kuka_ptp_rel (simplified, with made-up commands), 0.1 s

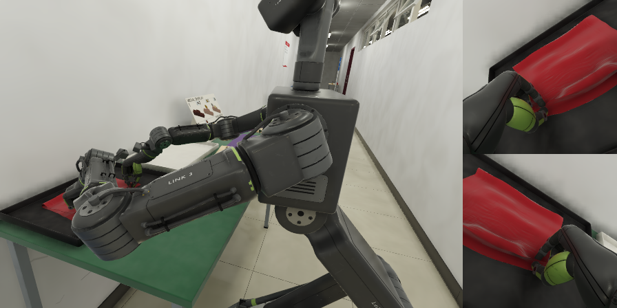R joints 61 33 -71 90 35 -66 69, 592 -127 796, 4 16 -99, 99 -13 2, 0, tips 16 39 121, 17 54 122, 6 44 67, -10 41 59, -21 40 54. L joints 64 24 -73 78 43 -59 53, 611 55 796, -1 -16 -99, -99 13 -1, 0, tips 17 -40 121, 18 -54 122, 6 -44 71, -9 -40 63, -21 -39 57. Torso joints 359. Base. Camera 71 618 1235, 18 -93 -33, -98 -21 6

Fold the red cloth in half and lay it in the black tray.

R: PTP_REL {A1 -0.11, A2 -0.03, A3 -0.03, A4 -0.04, A5 -0.12, A6 0.08, A7 0.05}
R: SET_thumb({thumb_x -0.4, thumb_y -2.6, thumb_z 1.5})
R: SET_index({index_x -0.2, index_y 1.1, index_z 1.0})
R: SET_middle({middle_x 0.0, middle_y -0.1, middle_z -1.0})
L: PTP_REL {A1 -0.17, A2 0.11, A3 -0.02, A4 0.15, A5 -0.14, A6 0.08, A7 0.10}
L: SET_thumb({thumb_x 0.2, thumb_y -1.1, thumb_z 0.3})
